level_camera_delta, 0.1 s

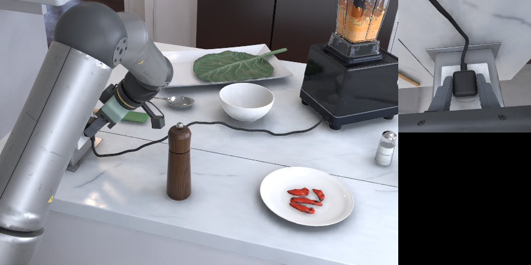R -222 623 1009, -65 74 19, -28 0 -96, 35. Camera 1618, 2 53 85, 100 -3 0

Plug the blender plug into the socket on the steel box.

R503500498501500502491
